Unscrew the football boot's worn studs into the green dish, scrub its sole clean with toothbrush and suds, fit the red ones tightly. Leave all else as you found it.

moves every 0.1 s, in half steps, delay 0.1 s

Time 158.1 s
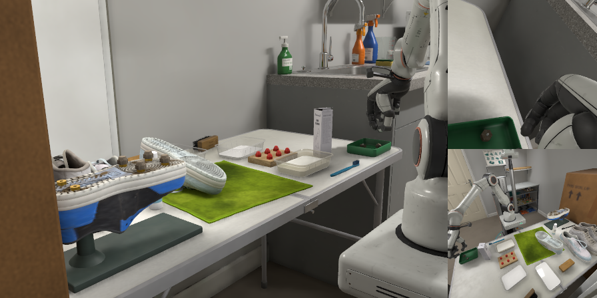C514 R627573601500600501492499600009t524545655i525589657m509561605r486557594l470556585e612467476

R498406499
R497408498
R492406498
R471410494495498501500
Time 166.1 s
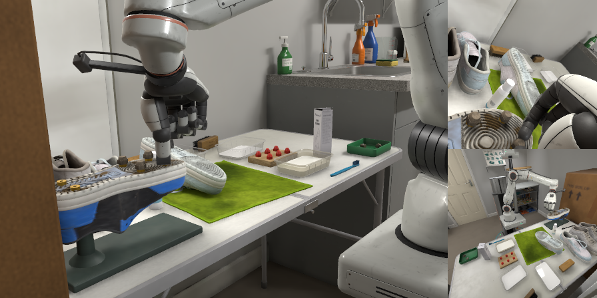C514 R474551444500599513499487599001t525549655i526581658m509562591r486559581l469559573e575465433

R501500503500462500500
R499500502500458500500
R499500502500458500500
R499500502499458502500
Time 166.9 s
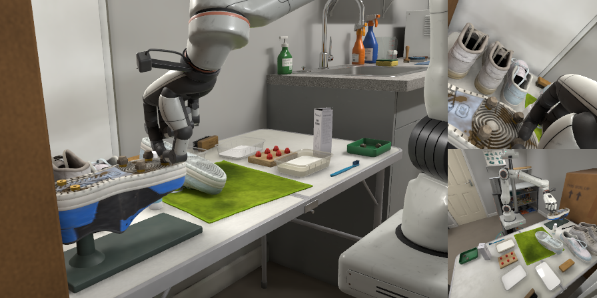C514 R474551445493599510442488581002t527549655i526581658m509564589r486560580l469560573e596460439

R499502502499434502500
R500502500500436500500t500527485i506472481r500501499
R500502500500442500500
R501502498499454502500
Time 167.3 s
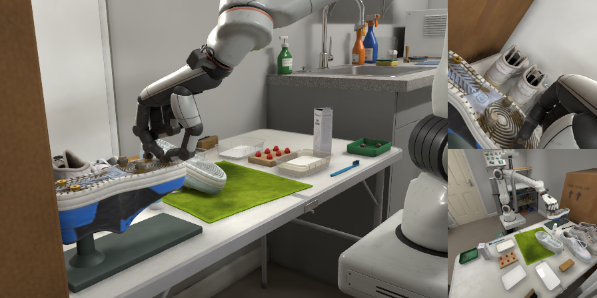C514 R473551445490599506412488546001t527550655i526581658m509564589r486560580l469560572e609460442

R501502498499466502500
R501502498499476502500
R501502498
hold
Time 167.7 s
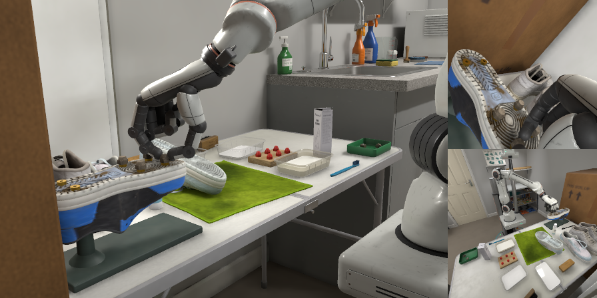C514 R473551445488599503403488520001t527550655i525581658m509564589r486561579l469560572e612461441

hold
R501502498498490499500t500525486i506474482
R501502498499478497500t499521488i505477485
R501502498501474498500t498517491i504481488
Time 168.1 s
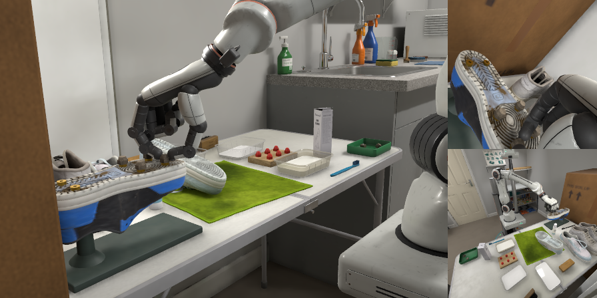C514 R472551445488599502402488513001t527550655i525581658m509564589r486561579l469560572e612460441

R501502498500474500500t497514493i503483490
R502502497498472499500t497513493i503485491
R503504499498472499500t498511494i503486492
R503504499498468499500
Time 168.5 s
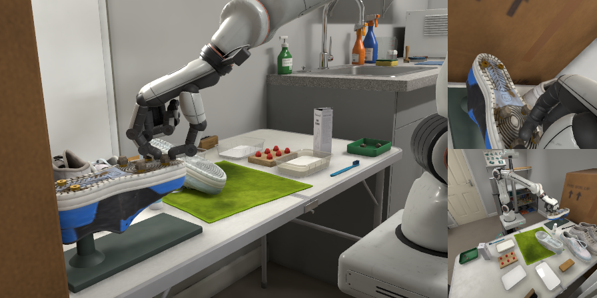C514 R472551445488599501401488495002t525550655i525581658m509564589r486561579l469560572e611460441

R501504498498464499500t498510495i502487493
R501502498498458499500
R501502498497452498500t498509495i502488493
R502502497497444498500t499509496
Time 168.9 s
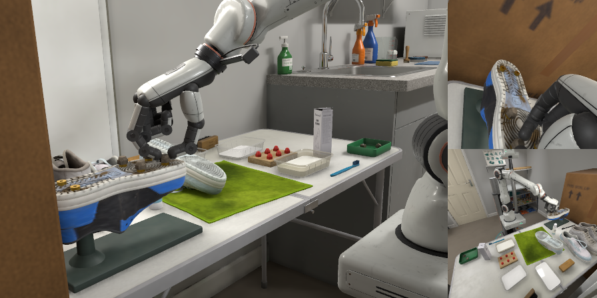C514 R472551445488599498406488469002t524549655i525581658m509564589r486561579l469560572e605460441

R502502497497436501500
R502502497497426498500
R502500497497416498500t500508496
R502500497497416498500
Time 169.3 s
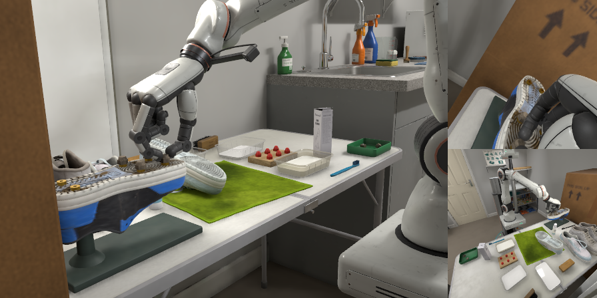C514 R472551444492599493436489424002t523550655i525581658m509564589r486561579l469560572e585462448

R502500497498424496500
R503500499498452496500
hold
hold
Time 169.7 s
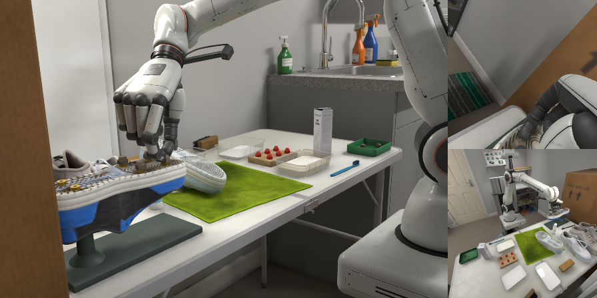C514 R471551443496599489475489404002t524549654i526580658m509564589r486561579l469560572e572467452

hold
Rt500505498i501494497
R506496501499504497500t500501500i500499500
R506492501501530498500t500499500i500501500
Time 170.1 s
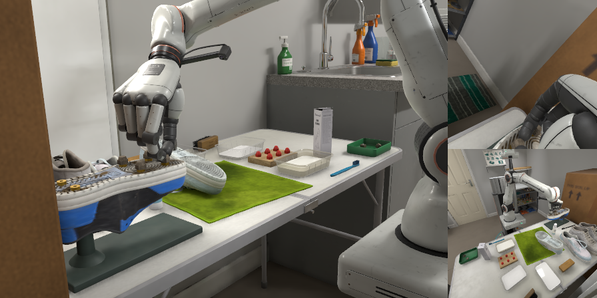C514 R471551444497599489475488404002t523549655i526581658m509564589r486561579l469560572e572467452

R506488501500560500500t500498500i500502500
R506488501500580500500t500497500i500503500
R506494501502584501500t500495500i499506500m500499503r500499502l500499502
R507496500501580503500t501496500i499506499m500499508r500499505l501497504
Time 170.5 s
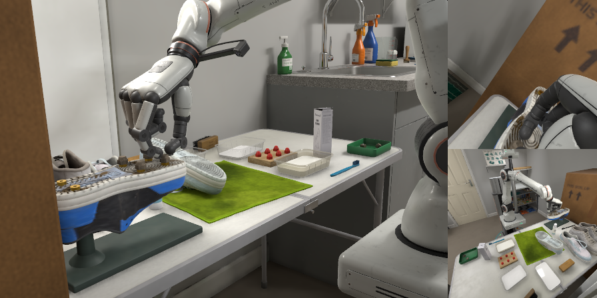C514 R472550444494599491435489424005t523547655i525583658m509564589r486561579l469560572e584463448

R507496500501572503500t501499500m500499508r500498505l501497508
R506498501502562501500i500501499m500500509r500498509l500499505
R504498500503552502500m500500508l500500503
R504496500503546502500m500500503r500501505l501500502
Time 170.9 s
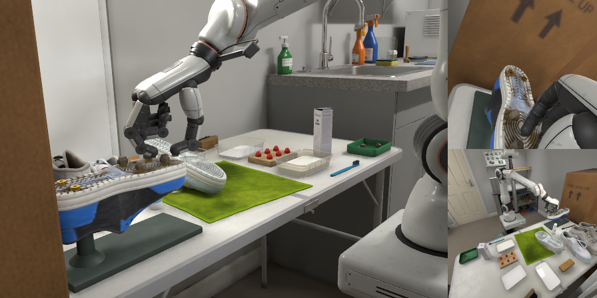C514 R472550445490599496407489465009t524545655i525588657m509562600r486558588l469557580e602460442

R505496499501540503500m499500503r500500503l501500502
R503496499501534503500r500500503l500500502
R503498499502530501500r500499502l500500502
R503498499503530499500m500500502
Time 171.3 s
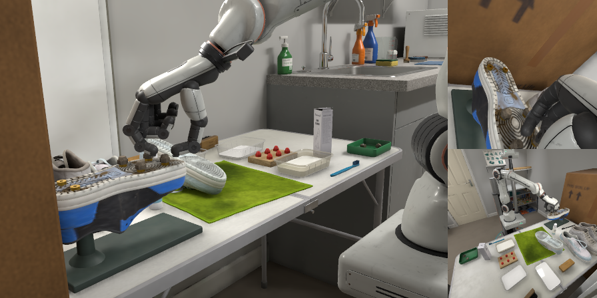C514 R472550445488599499401488493009t524545655i525588657m509562604r486558593l469557582e610460441

R503498499502528501500l501499502
R501498498502528501500
R503498499503528499500
R502498501501532498500
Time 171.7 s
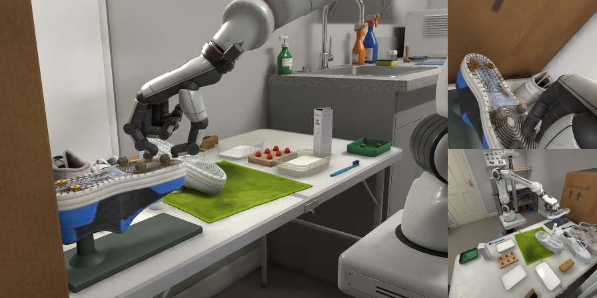C514 R473550444488599502402488517009t524545655i525589657m509562605r486557594l470556584e613461441

R502498501500536500500
R502500501502544501500
R502498501503550499500
R502498501503562499500
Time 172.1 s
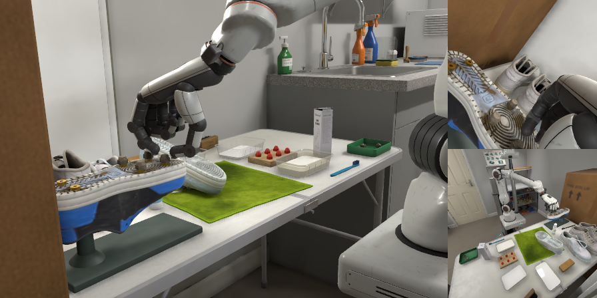C514 R473550444489599505410488542009t524545655i525589657m509562605r486557594l470555584e611460442

R503498499503574499500
R502498497503580499500
R502500497501584498500
R501504498502586497500
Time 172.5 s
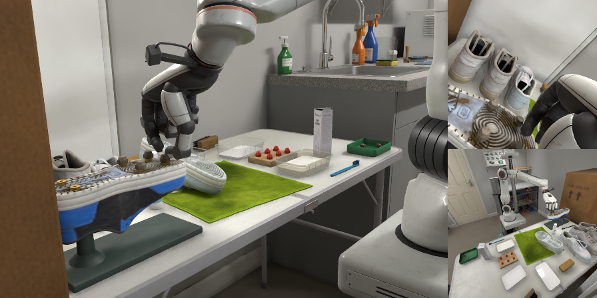C514 R473549444493599510454487588009t524545655i525589657m509562605r486557594l470555584e593461438

R501506498502588497500
R502508497500586496500
R502510497499580497500
R502510497499560497500
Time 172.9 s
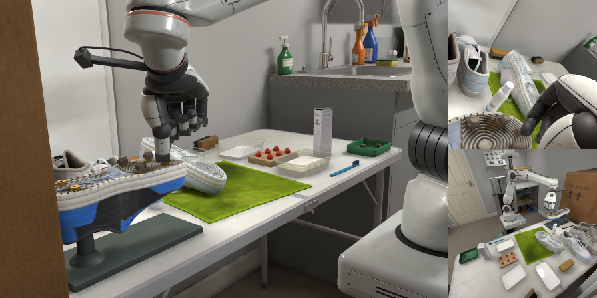C514 R473550444499599513507487599009t524545655i525589657m509562605r486557594l470555584e575465433

R504508498499530497500
hold
R503500499499500497500
hold
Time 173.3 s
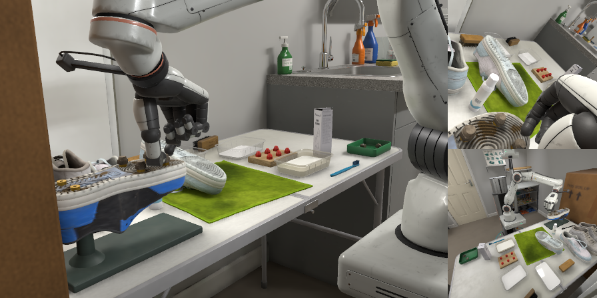C514 R474551444502599513527487595009t524545655i525589657m509562605r486557594l470555584e565470430

hold
Rt500505500i500495500
hold
Ri501494500
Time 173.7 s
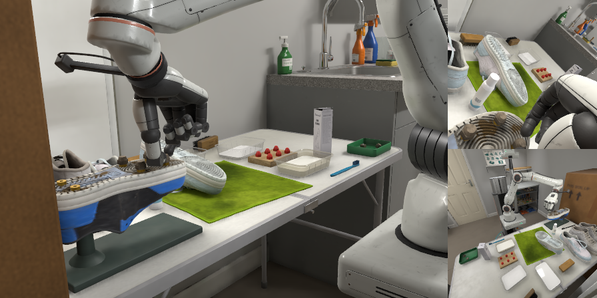C514 R474551444503599513527487595005t524548655i525586657m509562605r486557594l470555584e565470430

Rt500503500i501494499
Rt500498500i501494500
Rt500498500i500499500
Rt500502499i500497498m500500499r500500499l500500499
Rt501506497i501494496m500499495r500500496l501500496
Rt501509496i501491495r500500496l501501496
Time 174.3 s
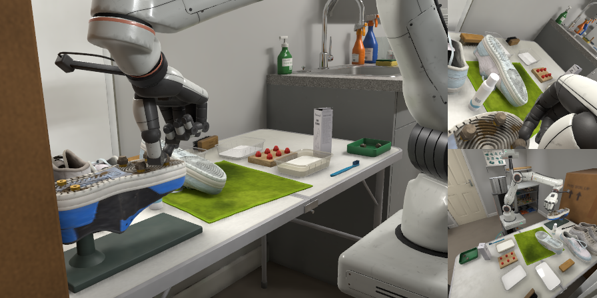C514 R474551444503599512527487595002t524549655i526581657m509562605r486557593l470556584e565470430

Rm500500495r500500496l501501496
R502498501500484500500i502490495m500500495r500500496l501501496
R503498502500456500500r500500496
R502498504500432500500m500500496r500501496l500501497
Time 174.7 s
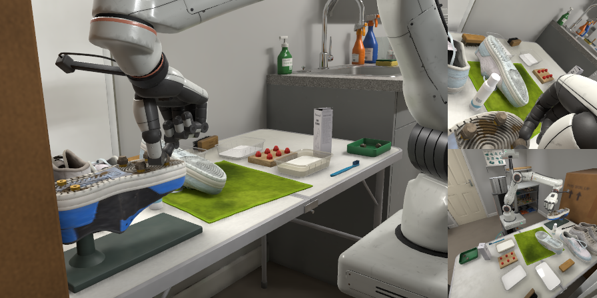C514 R474551444503599513522487597001t524549654i526581657m509562598r486557588l470557579e566469430

R502498504500418500500m500500496r499501496l500501497
R502498504499412502500
R502498504497414501500m500501496r499501496l500501497
R501498503499416502500
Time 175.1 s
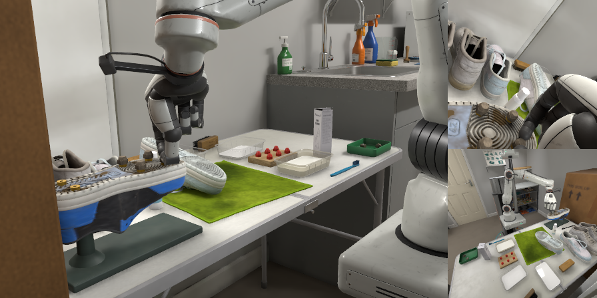C514 R473551444496599512465487593001t525549654i526581657m509561593r486558583l470558575e587462436

R501498503499416502500
R501498503499424502500m500502498r500502499l500501499
R502500501499434502500
R502500501499444502500
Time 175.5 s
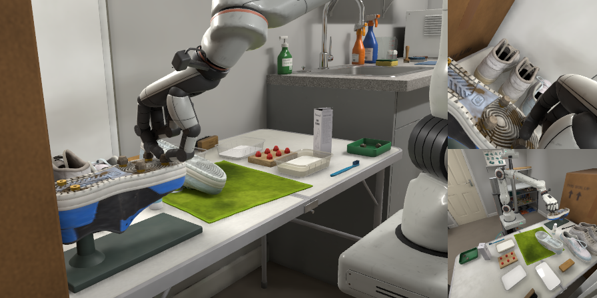C514 R473551445491599508418488556002t525549654i526581657m509563590r486559580l469559572e606460442

R502500501499454502500r500502499
R502500501497462501500
R502500501497468501500
R502500501499472502500
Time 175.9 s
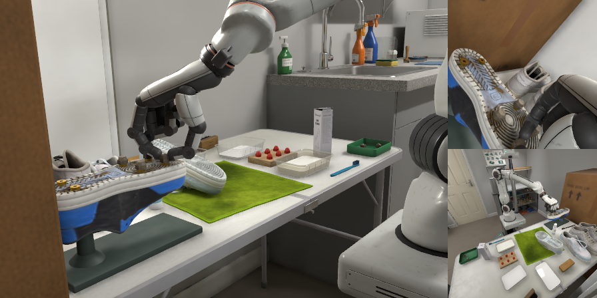C514 R472551445489599504403489522002t524549654i526581657m509564589r486561579l469560572e611460442

R503500499499474502500
R503500499500474500500
R502500501498474499500
R503500499498472499500
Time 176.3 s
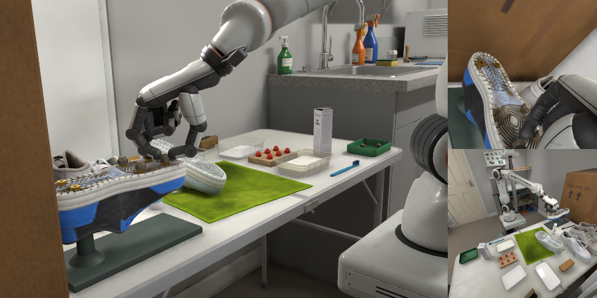C514 R472551445488599502401488499002t524549654i526581657m509564589r486561579l469560572e611460441

R503500499497470501500
R503500499497468501500
R503500499498464499500
R501500498498456499500
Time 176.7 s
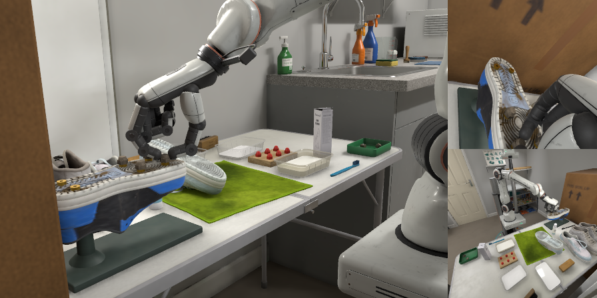C514 R472551445488599498404488476002t524550654i526581657m509564589r486561579l469560572e606460441

R501500498497448501500
R501500498497440501500
R501498498498432499500
R501498498498424499500
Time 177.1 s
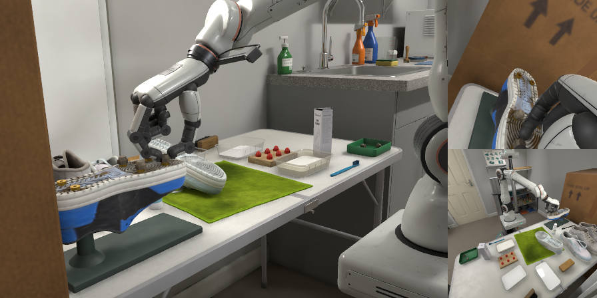C514 R472551444489599495418488445002t524549654i526581657m509564589r486561579l469560572e598460443

R501498498497416498500
R501498498498412496500
R501498498498410496500
R501498498499412497500
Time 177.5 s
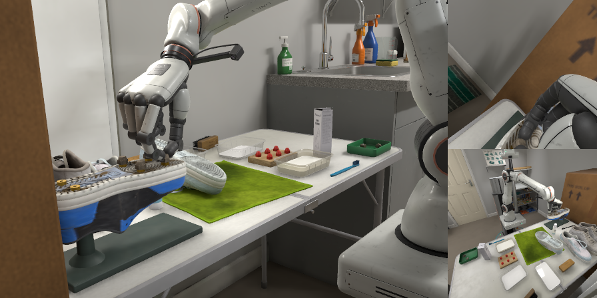C514 R472551444495599490465489407002t524549654i526581657m509564589r486561579l469560572e576465451

R502498497499424497500
R501498498499442497500
R501498498499472497500
R503498499499492497500
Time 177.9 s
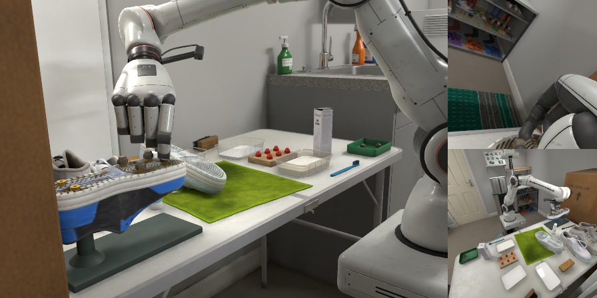C514 R472552443502599489523489403002t525549654i526581657m509564589r486561579l469560572e556475454

hold
hold
Rt500505498i501494497
R502496501500504500500t500501500i500499500
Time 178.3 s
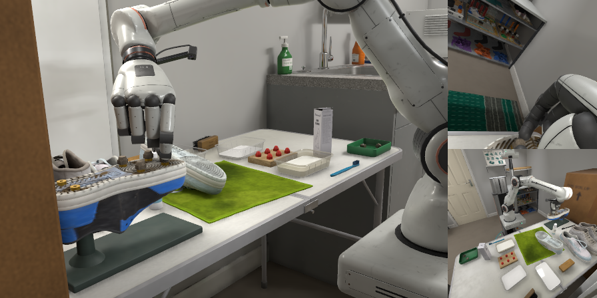C514 R472552443503599489524488404002t524549654i526581657m509564589r486561579l469560572e555476454

R503490502500530500500t500499500i500501500
R503486502500558500500t500498500i500502500
R505488503501576503500t500497500i500503500
R503494502501588503500t500495500i499507500m500498505r500499502l500499502
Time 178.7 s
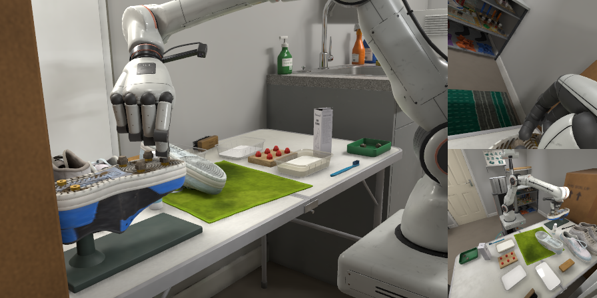C514 R472550443502599489503489401003t524548654i526582657m509564589r486561579l469560572e562472454

R505496503501590503500t500498500i499505499m500499508r500497509l501497508
R505496503502590504500m500499508r500498506l501498505
R505496503501586505500m500500509r500496506l501498508
R506496501501578505500m500500503r500497505
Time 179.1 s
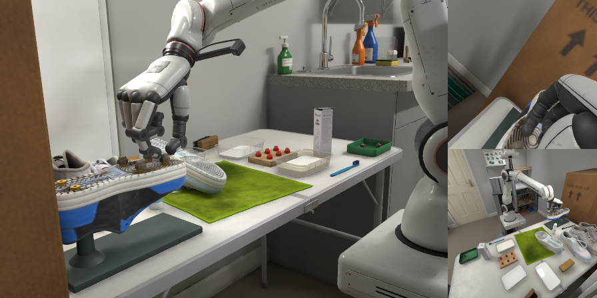C514 R472550444495599491441490420009t524545654i525588657m509563596r486559586l469557578e585463448

R506496501502570504500m500500503l501498504
R506496501502558504500m500500503r500500503l501500502
R504498500502552504500m500499505r500501502
R504498500503546502500m500500503r500501502l500500501
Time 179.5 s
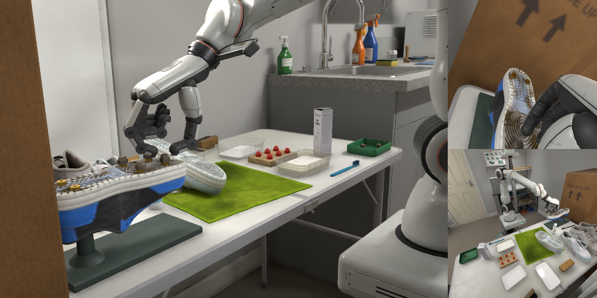C514 R472550444491599494409489460009t524545654i525588657m509562602r486556591l470555583e602460442

R503498499503540502500m500500502
R502496501503536502500
R502496501503532502500r500501501
R503496499503528502500
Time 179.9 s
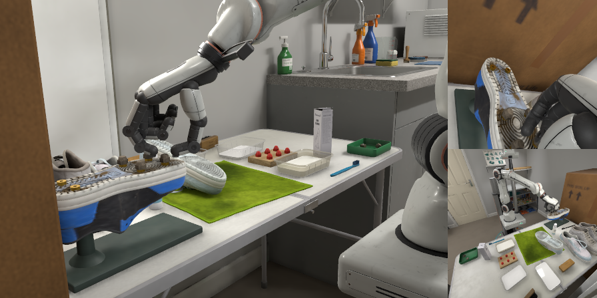C514 R472550445489599499401489494008t524545654i525589657m509562605r486557593l470555584e611460441

R503498499502528501500
R503498499502528501500
R503500499502530501500
R502500501502534501500
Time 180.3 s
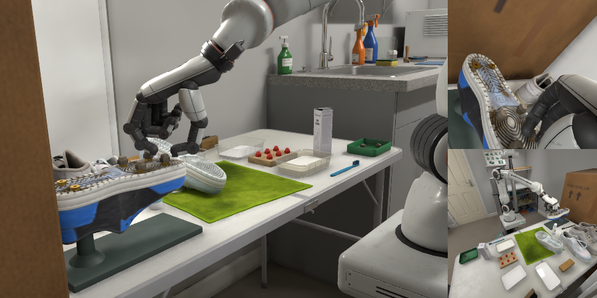C514 R473550444488599502401488512008t524545654i525589657m509562605r486557594l470555584e613461441

R502498501501538498500
R503498499501544498500
R503498499503554499500
R502498501503568499500
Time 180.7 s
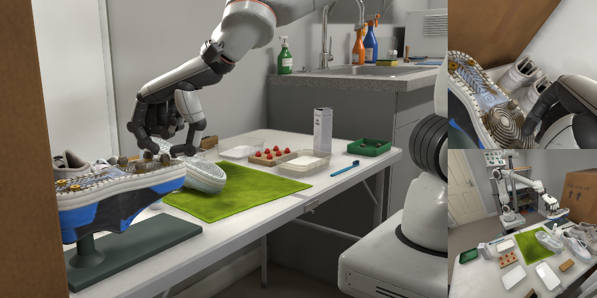C514 R473550444490599505411488545008t524545654i525589657m509562605r486557594l470555584e609460442

R501498498502578501500
R502500497503580499500
R502500497504582498500
R502504497502586497500
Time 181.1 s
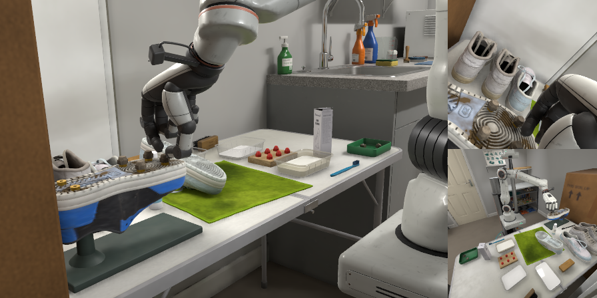C514 R473549445492599510444487582008t524545654i525589657m509562605r486557594l470555584e597460440

R502508497499590497500
R502510497500586496500
R502510497500578496500
R502510497499550497500
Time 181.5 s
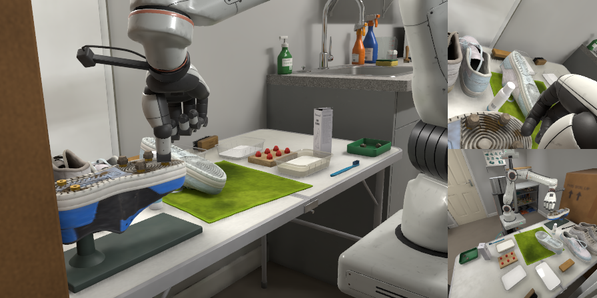C514 R474550444500599513513487598008t524545654i525589657m509562605r486557594l470555584e568468431

hold
R503500499499502497500
hold
hold
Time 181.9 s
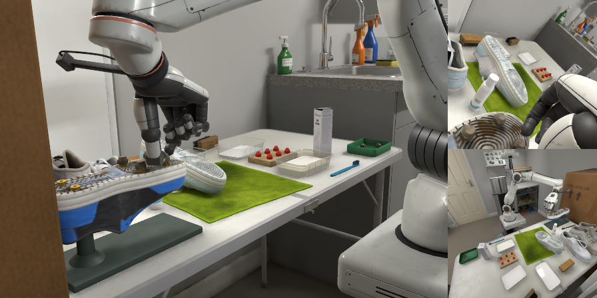C514 R474551444503599513528487595008t524545654i525589657m509562605r486557594l470555584e565470430

Rt500502500i500498500
Rt500505500i500495500
Ri501495500
Rt500503500i501495500
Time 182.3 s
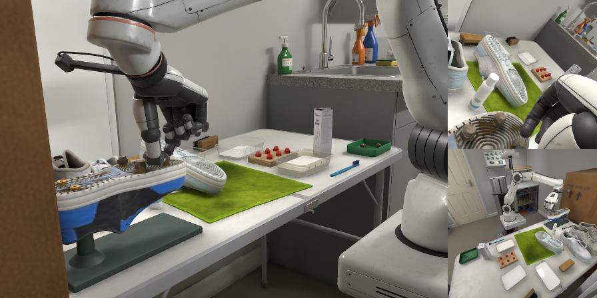C514 R474551444503599512527487595004t524548655i525585657m509562605r486557594l470555584e565470430

Rt500498500i501495500
Ri500495500
Rt500500499i500499499
Rt501505498i501496497m500500498r499500498l501501498
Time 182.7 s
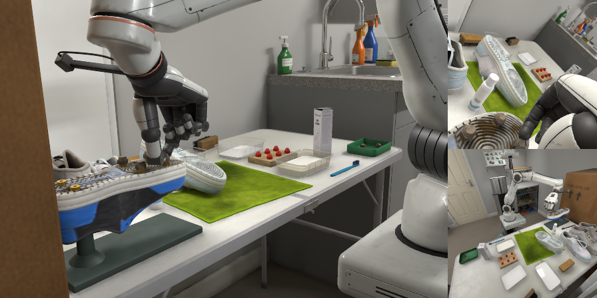C514 R474551444503599512527487595003t524547654i526581657m509562605r486557594l470555584e565470430

Rt501508497i501493496m500499495r500500496l501501496
Rt501509497i501492496r500500496
R502500501500496500500t501509497i502491496m500500495r500500496l501501496
R503500502500474500500m500500495r500500496l501501497
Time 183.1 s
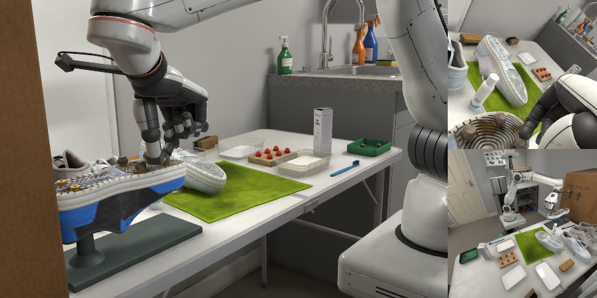C514 R474551444503599512527487595001t524548654i526582657m509561601r486557590l470556581e565470430

R502500504500446500500i502490495m500500496r500500496l501501497
R502500504500424500500m500500496r500501496l500501497
R501500505500414500500t502509496i501491495m500500496r500501496l500500497
R501500505499410502500m500500496r499501496l500501497
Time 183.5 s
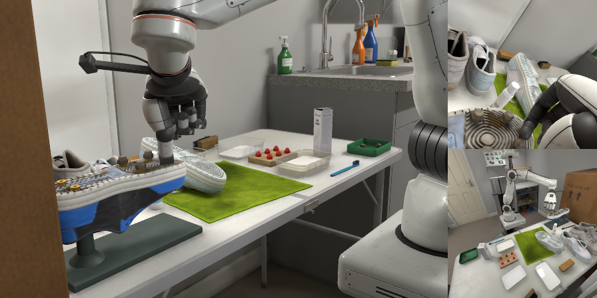C514 R473551444498599513484487598002t523548654i526581657m509561595r486558585l470558576e577465433

R501500505499412502500m500501496r499501496l500501497
R502500504499414502500
R502500504499418502500m500502498r500502498
R502500504497428501500
